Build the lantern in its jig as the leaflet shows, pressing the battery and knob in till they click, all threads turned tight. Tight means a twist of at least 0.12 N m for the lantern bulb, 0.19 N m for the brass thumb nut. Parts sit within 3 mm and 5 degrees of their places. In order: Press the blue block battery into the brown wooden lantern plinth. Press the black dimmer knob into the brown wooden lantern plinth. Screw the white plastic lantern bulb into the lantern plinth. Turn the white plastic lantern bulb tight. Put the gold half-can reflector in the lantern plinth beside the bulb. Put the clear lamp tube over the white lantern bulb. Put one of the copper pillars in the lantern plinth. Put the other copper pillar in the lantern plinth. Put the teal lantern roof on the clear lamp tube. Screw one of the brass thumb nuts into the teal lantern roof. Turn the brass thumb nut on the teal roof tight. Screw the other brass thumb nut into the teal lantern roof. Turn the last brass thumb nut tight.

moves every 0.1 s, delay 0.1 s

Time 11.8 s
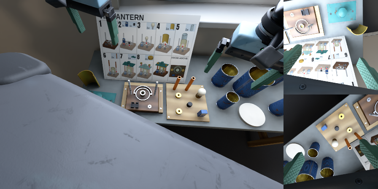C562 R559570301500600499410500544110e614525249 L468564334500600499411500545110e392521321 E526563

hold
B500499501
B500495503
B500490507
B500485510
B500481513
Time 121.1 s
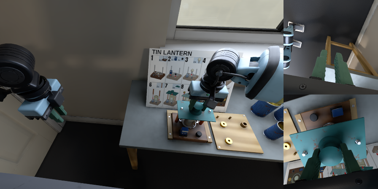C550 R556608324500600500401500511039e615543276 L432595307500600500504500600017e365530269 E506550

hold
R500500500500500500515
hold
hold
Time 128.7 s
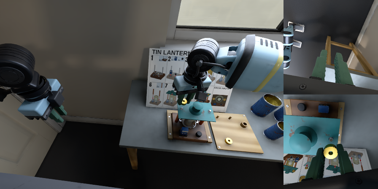C550 R543603328500600500402500481025e604541284 L432595307500600500504500600017e365530269 E506550

R499509491
R499511492
R499511495
R500510498
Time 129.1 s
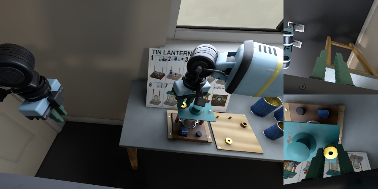C550 R542607325500600500402500481025e605543283 L432595307500600500504500600017e365530269 E506550

R500508499500503500500
R500504500500519500500
R500502500500537500500
R500502500500551500500
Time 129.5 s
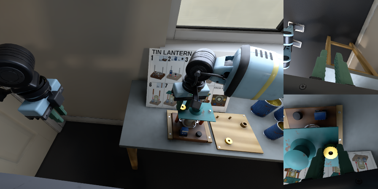C550 R542609325500600500400500500025e605544283 L432595307500600500504500600017e365530270 E506550

R500502500500558500500e500501500
R500502500500560500500
R500502500500560500500
R500502500500561500500
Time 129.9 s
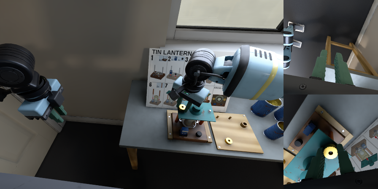C550 R542609325501600500433501574025e605545283 L432595307500600500504500600017e365530269 E506550

R500502500500561500500
R500502500500561500500e500501500
R500502500500561500500
R500502500500561500500
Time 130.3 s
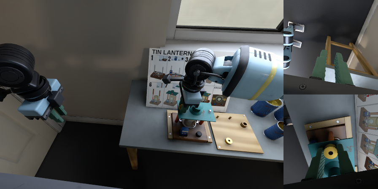C550 R542609325501600499515501599025e605546283 L432595307500600500504500600017e365530269 E506550

R500502500500560500500
R500502500500560500500
R500502500500561500500e501502499
R500502500500561500500
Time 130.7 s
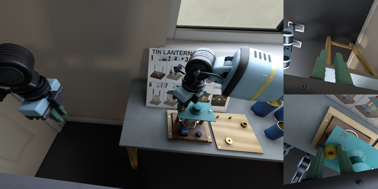C550 R542609325501600499586500551025e605548283 L432595307500600500504500600017e365530269 E506550

R500502500500561500500
R500502500500561500500
R500502500500561500500
R500502500500561500500e501502499
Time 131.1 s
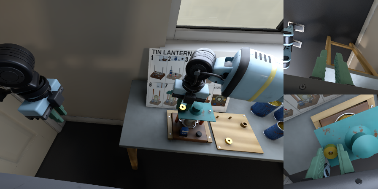C550 R542609325500600499594500465025e605549283 L432595307500600500504500600017e365530269 E506550

R500502500500560500500
R500502500500560500500
R500502500500559500500
R500502500500550500500
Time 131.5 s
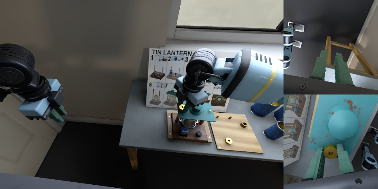C550 R542609325500600499533499406025e605550282 L432595307500600500504500600017e365530269 E506550

R500502500500538500500
R500502500500521500500e500499500
R500502500500508500500
hold
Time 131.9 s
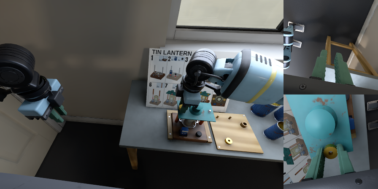C550 R542609325500600499488499401025e605551282 L432595307500600500504500600017e365530270 E506550

hold
R500502500500500500510
R500502500500500500509
hold
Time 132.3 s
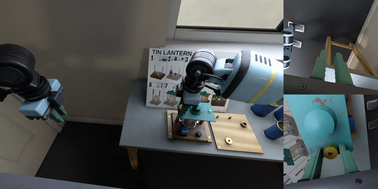C550 R542610325500600499487499401034e605551282 L432595307500600500504500600017e365530269 E506550

R500500500
R500500500500497500500
R500500500500482500500
R500500500500465500500
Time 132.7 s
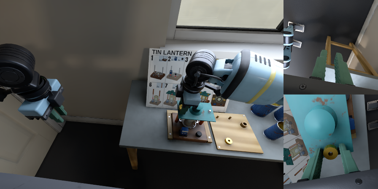C550 R542610325500600499498499400034e605551282 L432595307500600500504500600017e365530269 E506550

R500500500500453500500
R500500500500447500500
R500499500500444500500
R500499500500444500500e500494501
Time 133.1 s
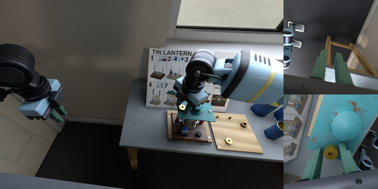C550 R542610325500600499559499419034e605551282 L432595307500600500504500600017e365530269 E506550

R500500500500444500500
R500500500500444500500
R500500500500444500500
R500500500500444500500
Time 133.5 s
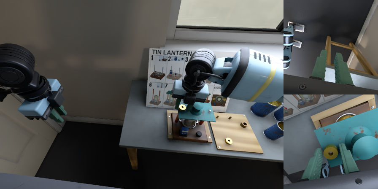C550 R543610325500600498600500499034e605549283 L432595307500600500504500600017e365530269 E506550

R500500500500444500500e501495500
R500499500500444500500
R500499500500444500500
R500500500500444500500
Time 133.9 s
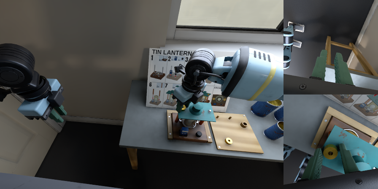C550 R543609325501600499576500565034e605547283 L432595307500600500504500600017e365530269 E506550

R500500500500444500500
R500499500500444500500e501495500
R500500500500444500500
R500500500500444500500
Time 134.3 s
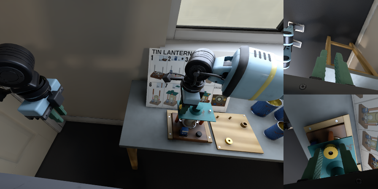C550 R542609325501600499492501600034e605546283 L432595307500600500504500600017e365530269 E506550

R500500500500445500500
R500499500500444500500
R500499500500444500500e500495500
R500500500500444500500
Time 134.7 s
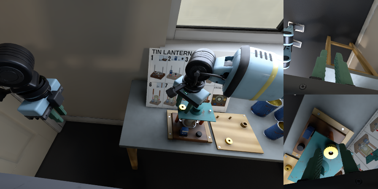C550 R542609325501600500422501562034e605545283 L432595307500600500504500600017e365530269 E506550

R500500500500444500500
R500501500499446500500
R500499501500455500500
R500499500500466500484
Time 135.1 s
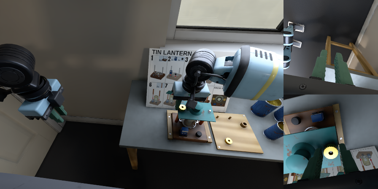C550 R542609325500600500400500497034e605545283 L432595307500600500504500600017e365530269 E506550

R500500500500481500500
R500500500500493500500
hold
R500500500500503500500
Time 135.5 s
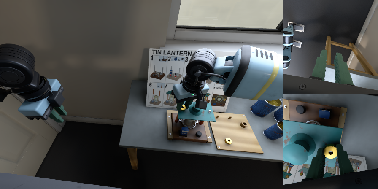C550 R542609325500600500404500473024e605545283 L432595307500600500504500600017e365530269 E506550

R500500500500518500493
R500500500500535500504e499498501
R500500500500547500500
R500500500500553500500
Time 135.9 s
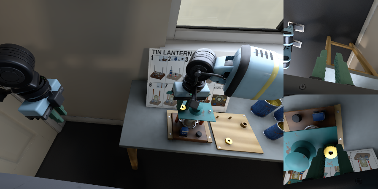C550 R542609325500600500402500518023e605544283 L432595307500600500504500600017e365530269 E506550

R500500500500555500500
R500500500500556500500
R500500500500556500500e500499500
R500500500500556500500
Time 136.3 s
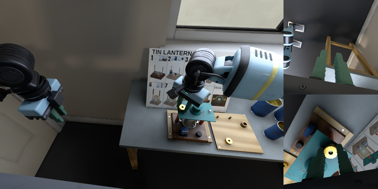C550 R542609325501600500438501578023e605545283 L432595307500600500504500600017e365530269 E506550

R500500500500556500500
R500500500500556500500
R500500500500556500500
R500500500500556500500
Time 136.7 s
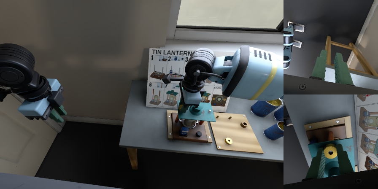C550 R542609325501600499515501599023e605546283 L432595307500600500504500600017e365530269 E506550

R500500500500555500500
R500500500500555500500e501500499
R500500500500556500500
R500501500500556500500
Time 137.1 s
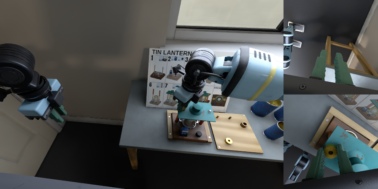C550 R542609325501600499583500556023e605547283 L432595307500600500504500600017e365530269 E506550

R500500500500556500500
R500500500500556500500
R500500500500556500500e502500499
R500500500500556500500
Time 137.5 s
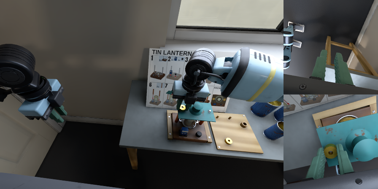C550 R542609325500600498597499477023e605549283 L432595307500600500504500600017e365530269 E506550

R500500500500556500500
R500500500500556500500
R500500500500556500500
R500500500500554500500
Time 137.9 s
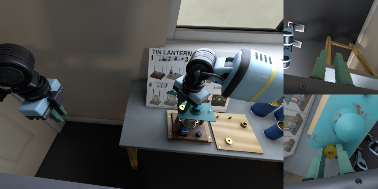C550 R542609325500600499549499413023e605550282 L432595307500600500504500600017e365530269 E506550

R500500500500545500500e501501499
R500500500500534500500
R500500500500519500500
hold
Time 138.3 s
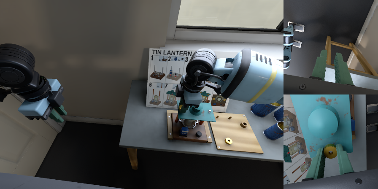C550 R542609325500600499490499400023e605551282 L432595307500600500504500600017e365530269 E506550

hold
R500500500500500500500
R500500500500500500511
hold
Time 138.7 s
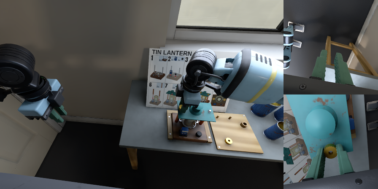C550 R542609325500600499489499401025e605551282 L432595307500600500504500600017e365530269 E506550

hold
hold
R500500500500497500500
R500500500500481500500
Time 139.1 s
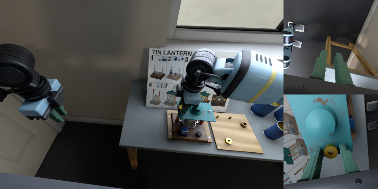C550 R542609325500600499491499400034e605551282 L432595307500600500504500600017e365530269 E506550

R500500500500463500500
R500500500500450500500
R500500500500445500500e500494501
R500500500500442500500
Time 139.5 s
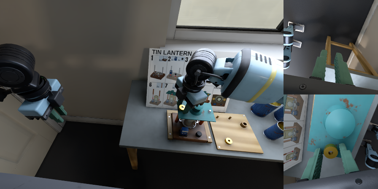C550 R543609325500600499545499411034e605551282 L432595307500600500504500600017e365530269 E506550

R500500500500440500500
R500500500500440500500
R500500500500440500500
R500500500500440500500
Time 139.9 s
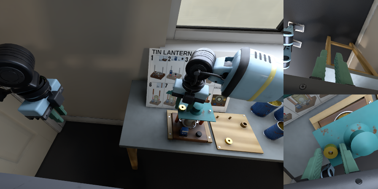C550 R543609325500600498598499478034e605549283 L432595307500600500504500600017e365530269 E506550

R500500500500439500500e501494500
R500500500500439500500
R500500500500440501500
R500501500500440500500
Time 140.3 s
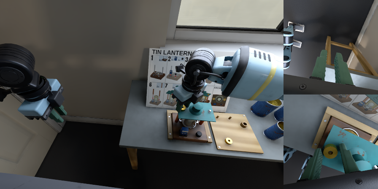C550 R542609325501600499578500562034e605547283 L432595307500600500504500600017e365530269 E506550

R500500500500440500500
R500500500500439500500e499495501
R500500500500439500500
R500500500500440500500
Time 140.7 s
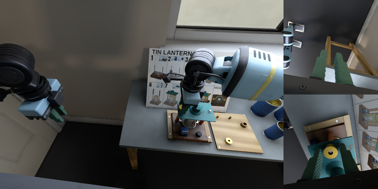C550 R543610325501600499500501600034e605546283 L432595307500600500504500600017e365530269 E506550

R500500500500440500500
R500500500500440500500
R500500500500440500500
R500500500500441500500e501495500
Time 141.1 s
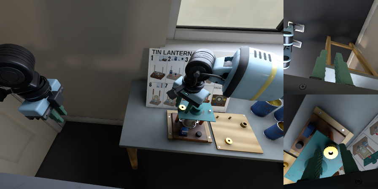C550 R542610325501600500423501563034e605546283 L432595307500600500504500600017e365530269 E506550

R500499500500442500500
R500499500500442500500
R500500500500443500500
R500501500500450500500
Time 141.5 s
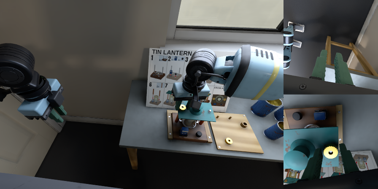C550 R542609325500600500404500473034e606544283 L432595307500600500504500600017e365530269 E506550

R500500500500460500484
R500500500500475500500
R500500500500489500500
hold
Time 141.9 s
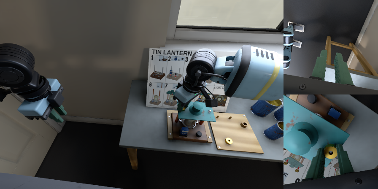C550 R542609325499600500422500438024e606544283 L432595307500600500504500600017e365530269 E506550

R500500500500501500500
R500500500500515500493e500497500
R500500500500533500504
R500500500500546500500
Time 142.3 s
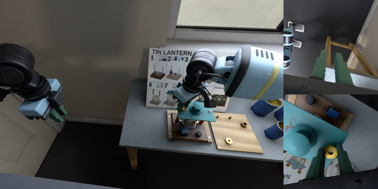C550 R542609325500600500410500456023e606544283 L432595307500600500504500600017e365530269 E506550

R500500500500554500500
R500500500500557500500
R500500500500557500500e500500500
R500500500500558500500
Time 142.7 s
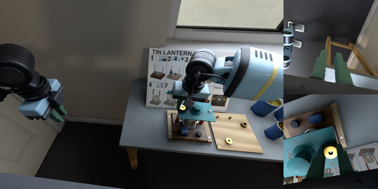C550 R542609325500600500403500525023e605545283 L432595307500600500504500600017e365530269 E506550

R500500500500559500500
R500500500500560500500
R501500500500561500500e500501500
R501500500500561501500
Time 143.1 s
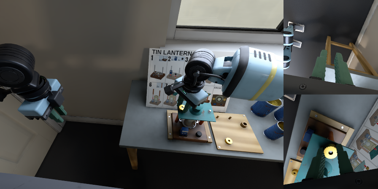C550 R542609325501600500458501591023e605546283 L432595307500600500504500600017e365530269 E506550

R501500500500560500500
R500500500500560500500
R500500500500561500500e500501500
R500500500500561500500
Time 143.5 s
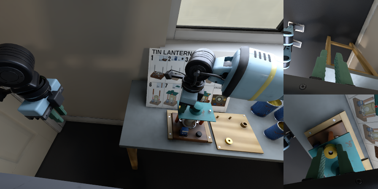C550 R542609325501600499544501590023e605547283 L432595307500600500504500600017e365530269 E506550

R500500500500560500500
R500500500500560500500
R500500500500560500500
R500500500500560500500e501501499
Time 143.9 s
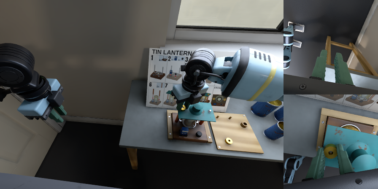C550 R542609325501600498597500522023e605548283 L432595307500600500504500600017e365530269 E506550

R500500500500561500500
R500500500500561500500
R500500500500560500500
R500500500500559500500e501501499
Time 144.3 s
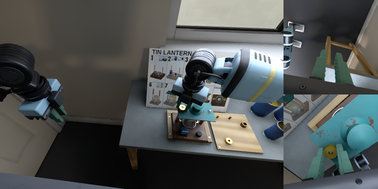C550 R542609325500600499578499438023e605549283 L432595307500600500504500600017e365530269 E506550

R500500500500559500500
R500500500500554500500
R500500500500544500500
R500500500500530500500
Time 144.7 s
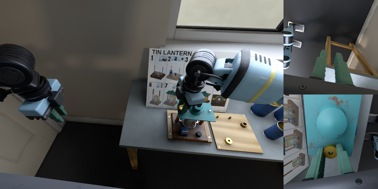C550 R542610325500600499509499400023e605551282 L432595307500600500504500600017e365530269 E506550

R500500500500514500500
hold
hold
R500500500500500500511
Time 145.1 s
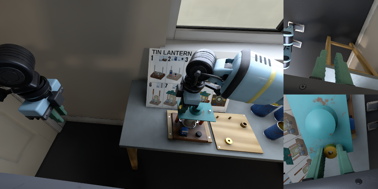C550 R543610325500600499490499401023e605551282 L432595307500600500504500600017e365530269 E506550

hold
hold
hold
R500500500500498500500
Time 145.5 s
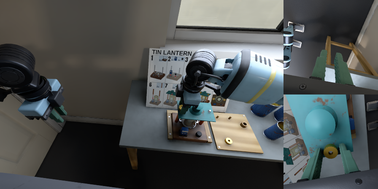C550 R542610325500600499489499401034e605551282 L432595307500600500504500600017e365530269 E506550

R500500500500483500500
R500500500500464500500
R500500500500451500500e500494501
R500500500500445500500
